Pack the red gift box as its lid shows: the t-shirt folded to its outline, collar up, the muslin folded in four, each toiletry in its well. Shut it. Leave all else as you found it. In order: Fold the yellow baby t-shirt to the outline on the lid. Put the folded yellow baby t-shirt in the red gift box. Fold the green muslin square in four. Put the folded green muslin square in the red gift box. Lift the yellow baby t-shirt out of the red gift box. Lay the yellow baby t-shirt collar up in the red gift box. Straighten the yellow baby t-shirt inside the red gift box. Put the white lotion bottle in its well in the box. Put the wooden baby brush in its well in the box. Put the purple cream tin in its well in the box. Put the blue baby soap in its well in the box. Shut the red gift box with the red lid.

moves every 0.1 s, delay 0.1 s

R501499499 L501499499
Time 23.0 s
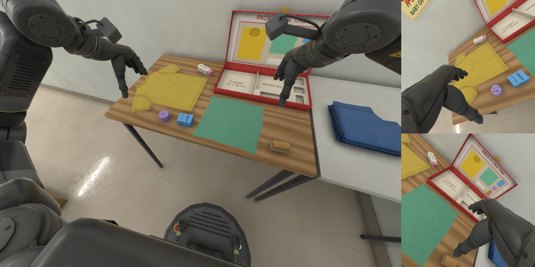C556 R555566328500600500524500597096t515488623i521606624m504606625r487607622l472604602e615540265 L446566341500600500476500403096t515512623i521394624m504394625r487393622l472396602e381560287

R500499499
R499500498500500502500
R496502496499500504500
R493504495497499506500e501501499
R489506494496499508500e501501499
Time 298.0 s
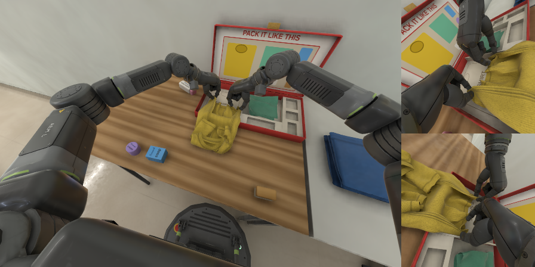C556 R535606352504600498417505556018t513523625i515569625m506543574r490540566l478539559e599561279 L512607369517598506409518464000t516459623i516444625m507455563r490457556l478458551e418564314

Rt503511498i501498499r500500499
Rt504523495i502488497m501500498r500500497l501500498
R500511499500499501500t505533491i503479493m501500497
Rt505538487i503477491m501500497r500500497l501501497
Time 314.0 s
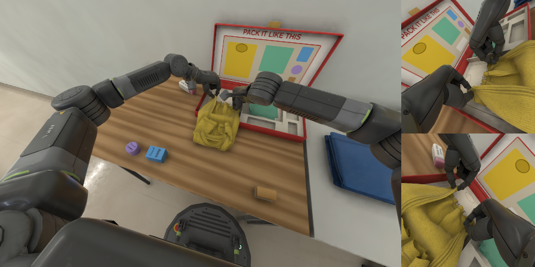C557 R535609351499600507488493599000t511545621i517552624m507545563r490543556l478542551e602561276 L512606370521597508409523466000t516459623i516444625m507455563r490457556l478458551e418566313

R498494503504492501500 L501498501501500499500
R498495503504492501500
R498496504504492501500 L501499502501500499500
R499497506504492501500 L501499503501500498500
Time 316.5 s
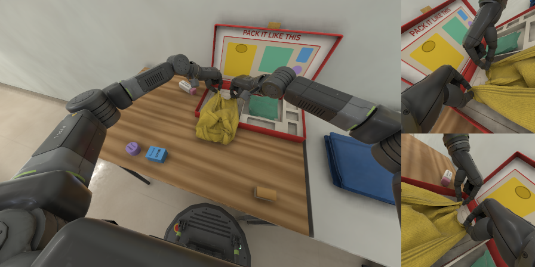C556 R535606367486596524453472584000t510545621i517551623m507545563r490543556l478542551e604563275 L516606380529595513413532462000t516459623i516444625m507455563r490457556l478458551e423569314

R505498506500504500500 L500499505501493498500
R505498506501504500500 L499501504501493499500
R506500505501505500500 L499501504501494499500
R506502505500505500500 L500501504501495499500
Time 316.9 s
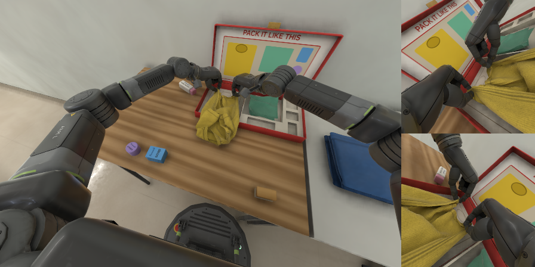C556 R537606370488596525458472586000t510545621i517551623m507545563r490543556l478542551e603563275 L516607382530594516417534456000t516459623i516444625m507455563r490457556l478458551e422569314

R505502505500505500500 L501502504500495499500
R505502505500505500500 L501502504500495499500
R506503505500505499500 L500502504501495500500e502496502
R506502505500504500500 L500501504501495500500
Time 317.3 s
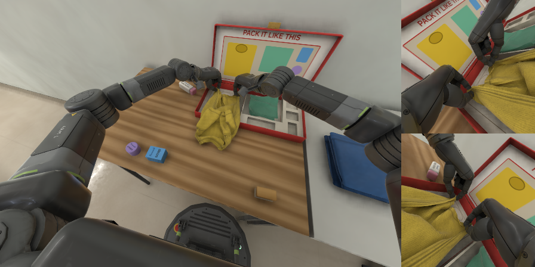C556 R540608372489596525464472589000t510545621i517551623m507545563r490543556l478542551e602564276 L516608384530594518421535450000t516459623i516444625m507455563r490457556l478458551e422569314

R503501502501503500500 L500500502
R501499500
hold
hold
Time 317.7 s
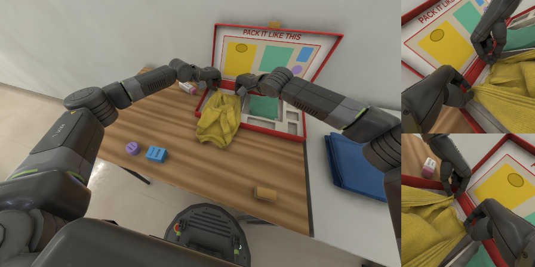C557 R541608373491596527467472590000t510545621i517551623m507545563r490543556l478542551e601565276 L516608385529593520423536447000t516459623i516444625m507455563r490457556l478458551e422567314

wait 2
R501499501499500500500 L500499499500499500500
R502500504499501500500 L499500500500497500500
R503500505499502500500 L499500500500496500500
R502500504 L499500500500497500500
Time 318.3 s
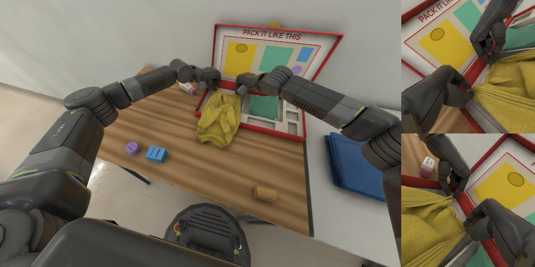C557 R541609374491596526468473591000t510545621i517551623m507545563r490543556l478542551e601565277 L515609385529594521424535445000t516459623i516444625m507455563r490457556l478458551e422567314

R503500505499501500500 L499499500500497501500
R503500505499501500500e494495504 L498499500499497501500
R502499502499501500500e496495503 L499499499
L500499499500499500500
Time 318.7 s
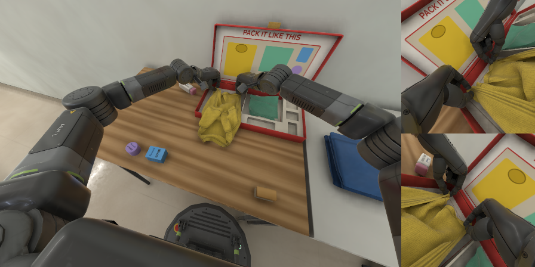C556 R542609377491597524469474592000t510545621i517551623m507545563r490543556l478542551e599564278 L515609386527594521426534442000t516459623i516444625m507455563r490457556l478458551e422567314

L500500498
hold
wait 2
Rt507519492i503481490m500500501r500500501l500500501 Lt502478490i504525488m500500501r500500501l500500501
R500499500501501499500t506506498i501492497m500499505r500500503l500500503 Lt501490496i502513495m500499504r500501502l500500503
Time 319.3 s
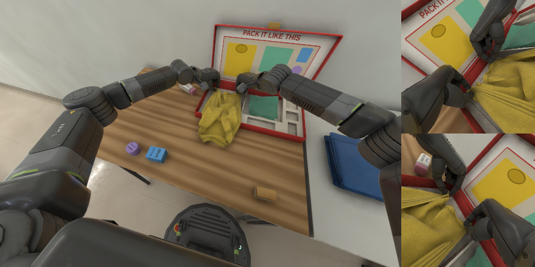C556 R542609377491597524470475592000t510545621i517551623m507545563r490543556l478542551e599563278 L515609386527594521426534442000t516459623i517444625m507455563r490457556l478458551e422567314

R500498500t505492502i498506501m500498509r500498508l501498506 L500498499t499505501i499499500m500501508r500502505l500501505
Rt505489503i498508502m500499506r500498508l501498507 L500497499t499507501i499496500m500501509r500502508l501502504
R500497498t506484503i497514502 L500496498t499512501i498491500l500501503
R500496498t503490502i498509502m500500502r500499503l500499503 L500496497t499507501i499495501m500501504
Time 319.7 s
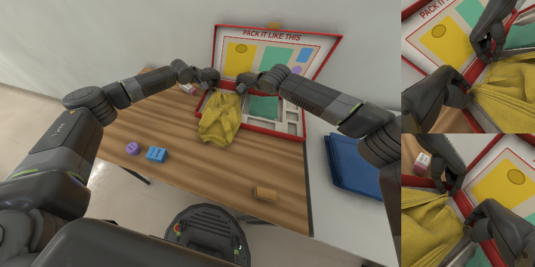C556 R542609377493597525470474592000t514537623i516557625m507543570r490541564l479540558e599563278 L515609386527594521426534442000t515463624i516442625m507456572r490460562l478460556e422567314

R500493497t500493501i499506501 L500494497t500506501i499495501m500500502r500500502l500500502
R500491497t500498500m500500502 L500491498r500500502
R500488497t499499500m500500502 L500487498
R499486497m500500502 L500485496t500501500l501500501
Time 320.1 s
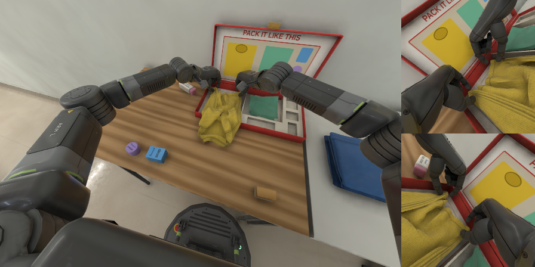C556 R542606376493597525470474592010t516529625i515565626m507543573r490540566l478539560e599562278 L515606385527594521426534442009t515471625i515436626m507456574r490460566l478460558e421566314

R499481495i500500499 L499482494
R498478492 L499479492
R498476489 L498476489l500501501
R497479487 L497478487
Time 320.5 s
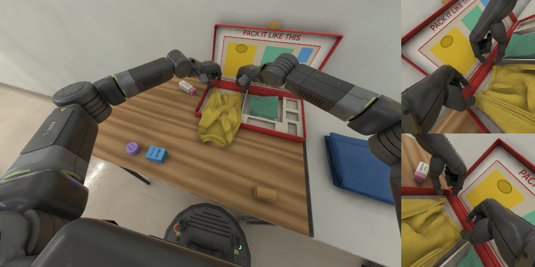C556 R542599374493597525470474592011t515528625i515564625m507543574r490540566l478539560e601560277 L514599383527594521426535442010t515471625i515436626m507456574r490460566l479460559e420563314

R498486491 L498485491
R499494495
R501499499
L501500499
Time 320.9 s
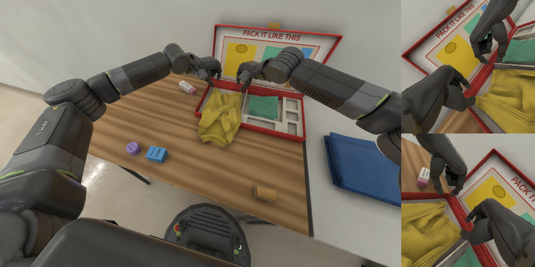C556 R541595372493597525470474592011t515528625i515564625m507543574r490540566l478539560e603557277 L514595381527594521426534442010t515471625i515436626m507456574r490460566l478461559e417561313

hold
R499495494 L499496494499501501500i500499500
R497490486498499500500 L496490487498502503500e496489500
R495485480497499500500t500499500i500501501e507489495 L493484480496503504500t500501500i500498500
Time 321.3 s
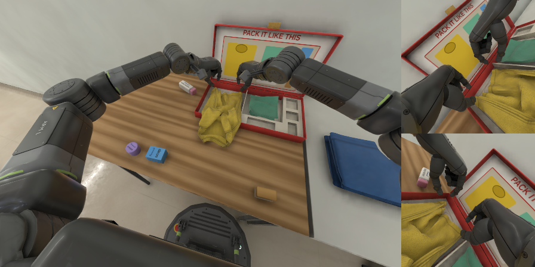C556 R541594370493597524470474592011t515528625i515564625m507543574r490540566l478539560e603557276 L513594379526594520426533442010t515471625i515435626m507456574r490460566l478461559e417561313

R493482476497499501500e507487495 L492481476495504505500
R493481473497499501500t500498500i500502500 L491480475494504505500t500502500
R493481472496498500500t500499500 L492480474494504506500
R491485469496498500500t500499500 L492484470494504505500i500499500
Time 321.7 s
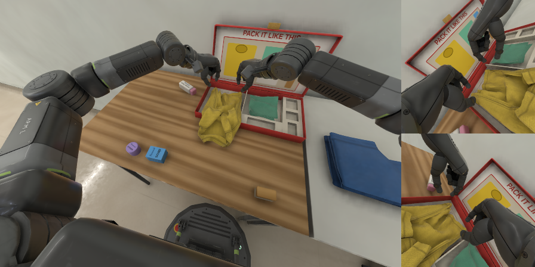C556 R538587361491598520469478592013t515527625i515566626m507543574r490540566l478539560e606553274 L510587370521597512421524444012t515473625i515434626m507456575r490460566l478461559e413555312

R490491467495499501500i500501500 L492492466495503504500
R490498464495500502500t500499500i500501500 L492500463495502502500t500501500i500499500
R489501462495500502500e509497492 L492502462495501502500
R489503461495500502500i500501500 L492502461494501502500i500499500
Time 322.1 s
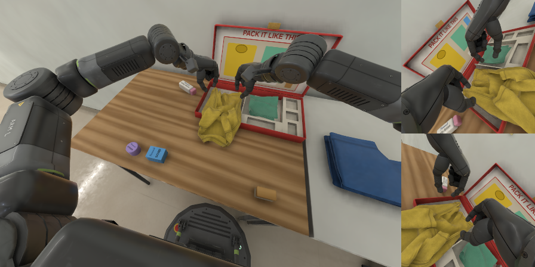C556 R534585347490598514468483593014t515526625i515567625m507543574r490540566l478539560e610550271 L506585356516599505418516446013t515473625i515433626m507456575r490460566l478461559e408552310

R489503462494500502500 L492502461495502502500e486496492
R489503462494500502500i500501500 L492503461495502502500i500499500
R489504464495500501500 L492504463496501502500
R489507465497500501500 L492507464496501501500
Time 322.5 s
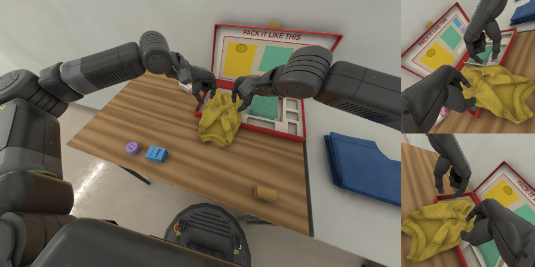C556 R529586331487599507469490594015t515526625i515568625m507543574r490540566l478539560e613550268 L503586340513599498416510446014t515474625i515432626m507456575r490460566l478461559e402551306

R488511468 L493512466
R488515470e501505499 L494515469
R489516472 L494515471
R490513475 L494513473
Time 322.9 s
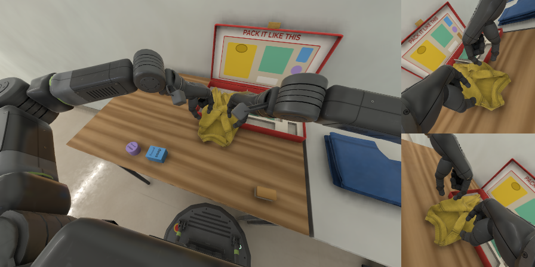C556 R524592318487599505469491595015t515526625i515568625m507543574r490540566l478539560e614552267 L500592327513599495416509446014t515474625i515432626m507456575r490460566l478461559e396553303

R491512477 L495512475
R493509482 L497509482
L498504491
hold
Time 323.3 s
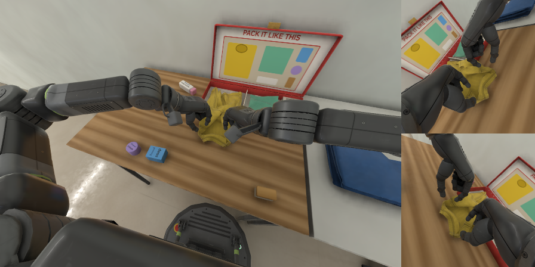C556 R521596311487599505469491595015t515526625i515568625m507543574r490540566l478539560e613555268 L498596319513599495416509446014t515474625i515432626m507456575r490460566l478461559e393555300

hold
R500499499 L501499499
R500500499 L501500499
R501504499499500499500 L501504499501500501500
R501509499 L501509500
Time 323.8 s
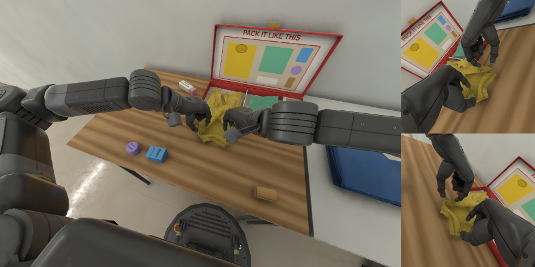C556 R521596311487599505469491595015t515526625i515568625m507543574r490540566l478539560e613555268 L498597318513599495416508447014t515474625i515432626m507456575r490460566l478461559e392555300

R501513499499500498500 L501512500501500502500e502501502
R501515499t501499500 L501514501501499502500t501501500i500499500
R501515500500499498500 L501515501501499502500
R501516499499500498500t500499500 L501516500501500502500t500501500
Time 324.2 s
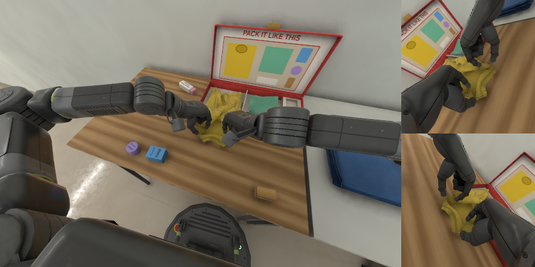C556 R521602311489599504468493595015t515526625i515568625m507543574r490540566l478539560e612558268 L498602319511599496416507446015t515474625i515432626m507456575r490460566l478461559e394556301

R501516499499500498500 L501515500501500502500
R501515499499500498500 L501514501501500502500
R501513500500500498500 L500513501501500502500
R501511500500500498500 L500511500501500502500
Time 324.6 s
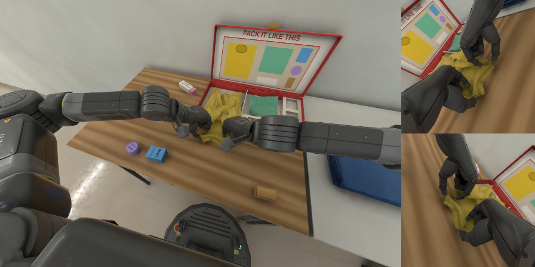C556 R522608311492600502468495595016t515525625i515568625m507543574r490540566l478539560e612561269 L498608320508600497416505446016t515475625i515431626m507456575r490460566l478461559e395559301

R501507499e500500501 L500506499
hold
hold
hold
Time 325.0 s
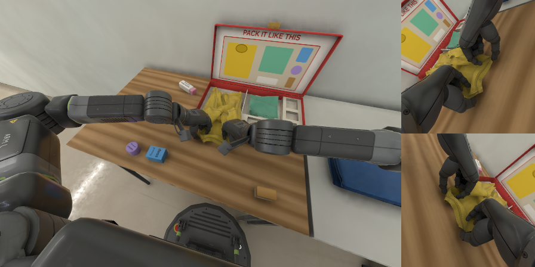C556 R522612311493600502468496595016t515525625i515568625m507543574r490540566l478539560e611562269 L498611320506600498416504446016t515475625i515431626m507456575r490460566l478461559e396561302

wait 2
R500500499 L501501499
R499502500 L500503500
R499504500 L500505499
R500504499 L500505499
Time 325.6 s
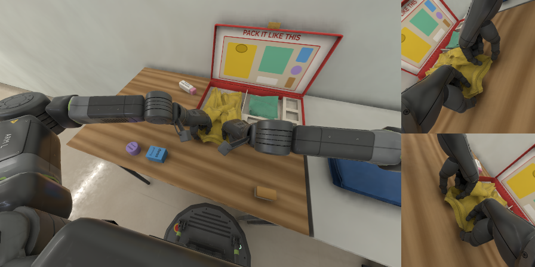C556 R522612311493600502468496595016t515525625i515568625m507543574r490540566l478539560e611562269 L498612320506600498416504446016t515475625i515432626m507456575r490460566l478461559e396561302

R500505499
Rt501501500 Lt500499500i499501499
R500503500i500499500 L500504500
Rt501504499i500497499 L500503500
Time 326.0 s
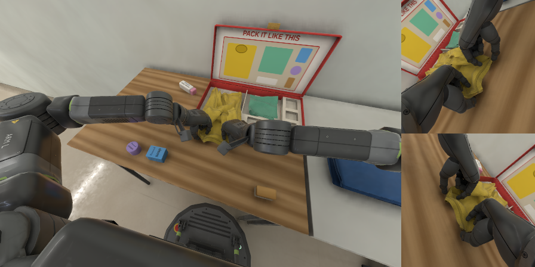C556 R522612311493600502468496595016t514525624i515568625m507543574r490540566l478539560e611563270 L498612321506600498416504446016t515475624i515432626m507456575r490460566l478461559e396561303

R501502500t501509498i501492498m500500497r500501498l501501498 L500502500t500498500i500501500
Rt501511498i501491498r500500497 L500502499500500499500t500494499i501505499m500500498r500500499l501500499
R500501499t501510498i501492498m500500497l501501497 L500501499t501489498i502509498m500500497r500500497l501500497
Rm500500497r500500497 Lt501487497i502510498m500500497
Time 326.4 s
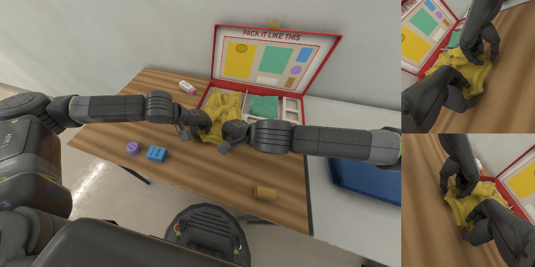C556 R522613311494600502468496595006t515531623i516562624m507543572r490541564l479540558e611562270 L498612320506600498416504446015t515475624i515434625m507456574r490460566l479461559e396561302

R500500499t500501500i500499500m500500497r500500497l500500498 Lt501492498i501506499m500500497r500500497
R501501499t500498501i499502501m500500497l500500498 L500500499t500498500i500501500m500500497r500500497l501500498
Rt500497501i499503501m500500497r500501497l500500498 L500500499t499503501i499498501m500500497l500500498
Rt499496501i499504501m500500499r500501499 L500501499i499497501m500500497r500500497
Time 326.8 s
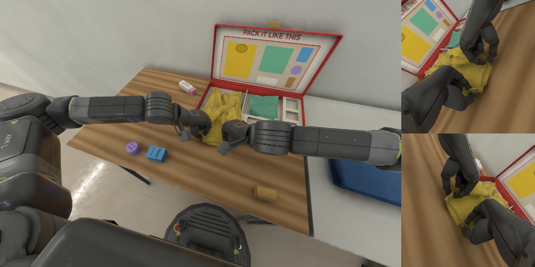C556 R522613311493600502468496595000t516536622i516558623m507544568r490540561l479540555e611563269 L498612320507600498416505446000t516464622i517442623m507456570r490460563l479461556e396561302

R500502499m499500501r500501501l500500501 L500502499t499504501r500499498l500499499
Ri499503501m499500503 Li499497501m499500500r500499500l500499500
Rt499496501i499503501r500500503l500500502 Li499496501m499500502r500499502l500500501
Rm500500502 Lt499505502r500500502
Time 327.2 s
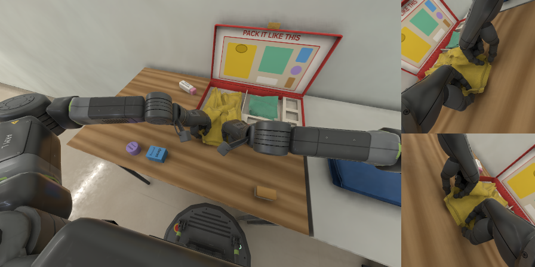C556 R522613311493600502468496595002t516535622i516561624m506543569r490541561l478540556e611563270 L498613320507600498416505446001t516464622i516441624m506456568r490459560l479460555e396561302

Rt500495501m500500502l500500501 Lm500500502r500500502l500500502
Rt499495502i499505502m500500505r500499504l501499503 Li499496502m500501503r500500502l500500502
Rt500497501i500503501 Lt499506501m500501504r500501503l501501503
Rt500502500i500498500m500500501r500500501l501500501 L499502499i499497501r500501503
R501502499t500505499i501495498m500500497r500500497l500500497 L499502499t499506502i499496501m500500502r500500502l500500502
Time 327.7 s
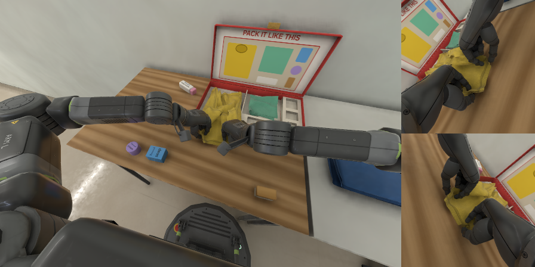C556 R522613311493600502468495595004t515534623i516562625m506543574r490540566l479539559e611563270 L498612320507600498416505446003t515466623i516439625m506457572r490460564l479461558e396561302

Rt500503500i500496499l500500497 Li500497501m500499502
Rt500507498i501493498m500500497r500500497 L500501499t500503502m500499501
Rt500509497i501492497m500500497r500500497l501501498 Lt500502501i500499500
Rt502516494i503485494m500500497l501501498 L500502499t500498499i500503499
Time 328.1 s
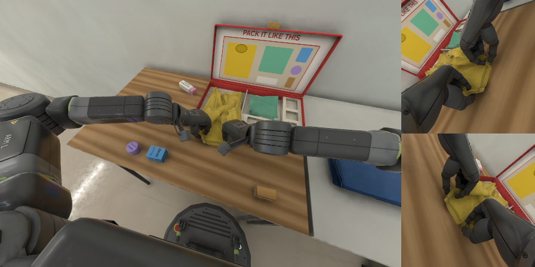C556 R522613311493600502468496595000t516538622i516557623m506543570r491540562l479539556e611563270 L498612320507600498416505446005t515467624i516437626m506456574r490460566l478461559e395561302

Rt501513495m500500497r500500497l500501498 Lt500493498i501508498m500500498r500500498l501500499
R500501499i502488496m500500497r500500497l500500498 Lt500491497i501510497m500500497r500500497l501500497
Rm500500497l500500498 Lt501489497i502511497m500500497
R500502498t500511496i501490496m500500497r499501498l500501498 Lt501493498i501507498m500500497r500500497l501500497
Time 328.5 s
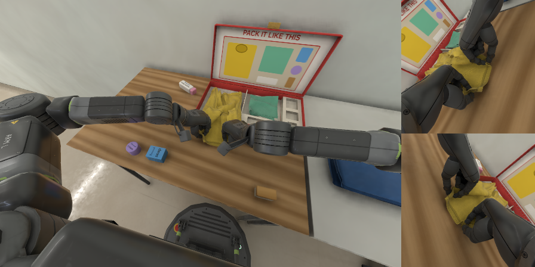C556 R522613311493600502468496595000t516540622i517555623m506543566r491540559l479540553e611563269 L498612320507600498416505446000t515461622i516444623m506456572r490460564l479461558e395561302

Rt500509497i501492497m500501498 Lt500497499i500504499m500500497r500500497l501500498
Rt500506499i500495499m500501498l500501499 L499501499t500498500i500502500m500500497l500500498
Rt500503500i500498500m500501499r500501499l500501499 L500502499t500500501i500501500m500500497r499500497l500500498
R501502499t500501500i500499500m500501499 Lt500501501i500499501m500500497r499499498l500499498
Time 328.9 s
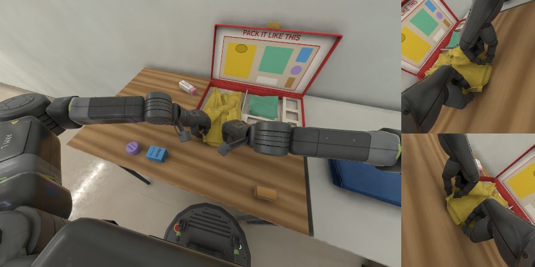C556 R522613311493600502468495595000t516540622i516555623m506544563r490541557l478541552e611563269 L498612320507600498416505446000t515461623i516445624m506456568r491460561l479461555e395561302

Rt499500500i500500501m500500501r500501500l500500501 Ll500499499
Rm500500502r500501501 Lt500502500m500500501r500499501l500499501
R501502499t500501500i500499500 Lt499504501i499496501m500500505r500501504l500501505
Rt500507498i501495498m500500502r500500501l501499501 Li499497501r500501504l500501504
Rt501510497i502492497m499500500l501500500 L499502499m500500506r500501505l500501505
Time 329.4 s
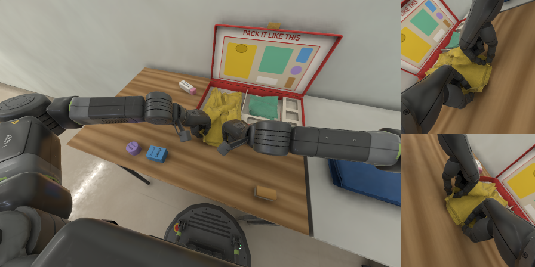C556 R522613311493600502468495595000t516539623i517555624m507544565r490542558l478542552e611563270 L498612320507600498416505446000t516461623i517445624m506456568r490459561l479460555e396562302

Ri501492497m500500499r500500499l500500499 Lt500498500i500502500m500500503l500500502
Rr500501498 Lt501493498i501506498m500500498r500499499l501499498
R500502499t501516493i502484493 Lt501486495i502513495r500500497
Rt502519492i504482492m500500499 Lt502484494i503516494r500500497
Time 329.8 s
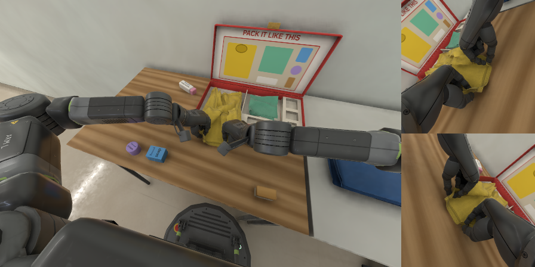C556 R522613311493600502468496595000t516540623i516555624m506545564r490542557l478541552e611563270 L498612320507600498416505446000t515461623i516445624m506456573r490460565l478461559e395561302

Rt503524489i505477489 Lt503476489i505523488m500500497r500500497l500500498
R501501499t503525488i505476488 Lt503474488i505525487m500500497r500500497l500500498
L500502499t503473487i505526486m500500497l500500498
R501502499t503526487i505475487 Lm500500497r500499497l500499498
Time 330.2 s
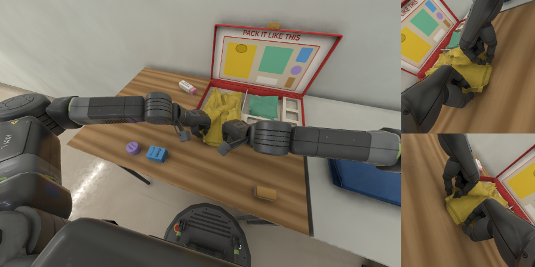C556 R522613311493600502468496595000t516541623i516555624m507545563r490543556l478541551e611563270 L498612320507600498416505446000t515460623i516446624m507456567r490460560l479460554e395561302

Rl500501499 Lm500500497l500499498
Lm500500497r500499498l500499498
Lr500499498l500499498
Rm500501499 Lm500499498
Lr499499499
Lr499498499
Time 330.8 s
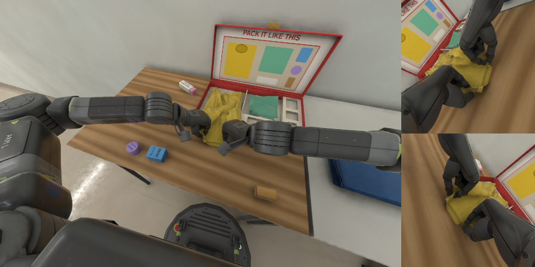C556 R522613311493600502468495595000t516541623i517555624m507545563r490543556l478542551e611563270 L498612320507600498416505446000t516460623i517446624m507455563r490458556l478458551e396561302

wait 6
R501496500 L499495500
R502489502499501500500 L499489501499500501500
R502483504 L500483502499499501500
R502481504500501501500 L500480502
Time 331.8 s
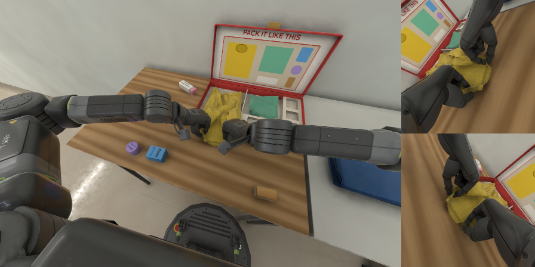C556 R522611311493600502468496595000t516541623i517555624m507546563r490543556l478542551e611562269 L498611320507600497416504446000t516460623i517446624m507455563r490457556l478458551e395560301

R501480504500501501500 L501479504499499500500
R502480505499502502500 L501480506498498499500
R501478507499502502500 L501479508497498499500
R502479508498502503500 L500479509497498499500
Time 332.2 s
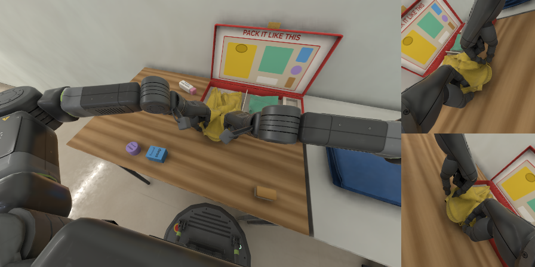C556 R523603313492600501470496595000t516541623i517555624m507546563r490543556l478542551e611558270 L498603322507600495417503444000t516460623i517446624m507455563r490457556l478458551e396557302

R502479511498503503500 L501479511497497499500
R503481514498504504500e499489501 L502481514497496498500
R503481515498504504500 L502481516496496498500
R503481517498505505500 L502481517495495498500
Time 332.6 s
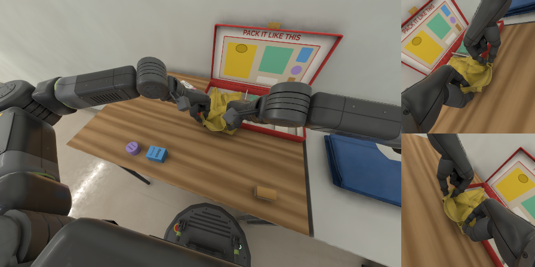C556 R523595318487599499474498597000t516541623i517555624m507546563r490543556l478542551e611554270 L498595327509599491420502441000t515460623i517446624m507455563r490457556l478458551e397554303

R503481517498505505500 L502481517495495498500
R504481518498505505500 L502481518496495498500e506491504
R504483519498506504500 L502483520496495498500
R504485521498506504500 L503486522495494498500
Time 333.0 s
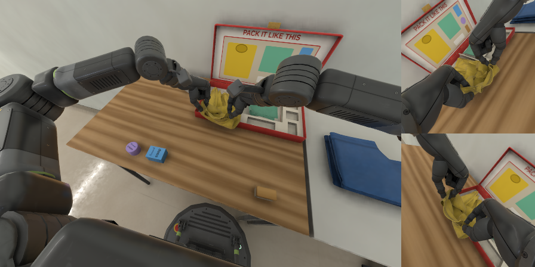C556 R524588325480598497481500598000t516541623i517555624m507546563r490543556l478542551e610551270 L499587334513598485424500435000t515460623i517446624m507455563r490457556l478458551e399551305

R505489522497506504500 L503489523495493498500
R505489524497506505500 L504489524495493499500
R505490524497507504500 L504489524496494499500
R505490523497507504500 L504490523496494499500
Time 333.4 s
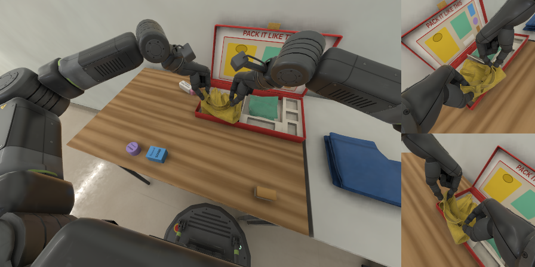C556 R526583335474596495489503599000t516541623i517555624m507546563r490543556l478542551e608550273 L500583344517596479430497429000t515460623i517446624m507455563r490457556l478458551e403550307

R506492523498506504500 L504492523496494499500
R507495523498506504500 L505495523496493499500
R507499523499506503500e493499506 L507499523497493498500
R508502523499507502500 L507502523498493499500e514499507
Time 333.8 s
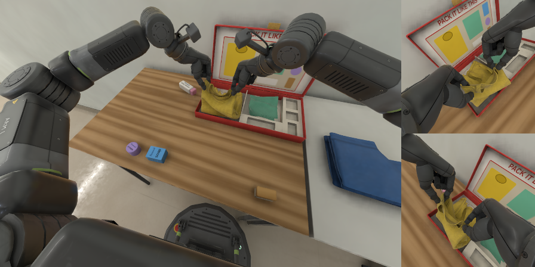C556 R528580345468595493498507600000t515541623i517555624m507546563r490543556l478542551e605550275 L502580354520595475436493423000t515460623i517446624m507455563r490457556l478458551e409549311

R508503522499507502500 L507503522498494499500e515498507
R508502521500506503500 L507502522499494499500
R508503520500506503500 L506504520499494499500t504473487
R508505519500505502500 L507505519499495499500
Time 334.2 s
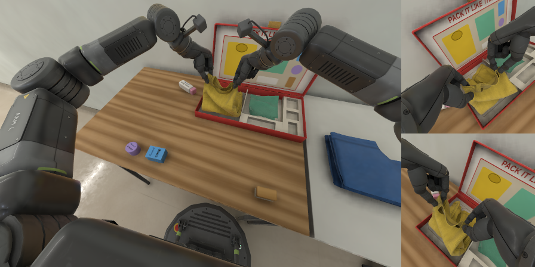C557 R531581354464593495507508599000t515541623i517555624m507546563r490543556l478542551e602549277 L505580363524593473443491418000t515460623i517446624m507455563r490457556l478458551e415548313

R507508517501504501500 L507507517500496498500
R508510514502503501500 L507510515501497498500
R508511512502503501500 L507511513502497498500
R507510512502503500500 L506510512
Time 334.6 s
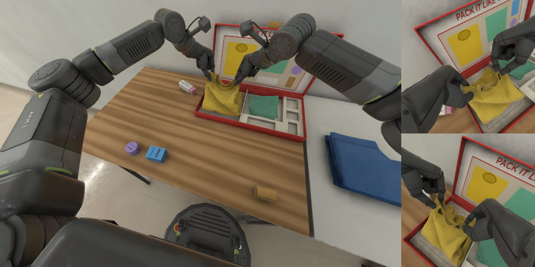C557 R534584362462592497513508599000t515541623i517555624m507546563r490543556l478542551e600552279 L508584371528592474448492415000t515460623i517446624m507455563r490457556l478458551e420550315

R506510511502503500500 L506509511501498499500
R505508510 L506508509501498498500
R504505506 L503505505501498499500
R502501501501501500500 L501501501
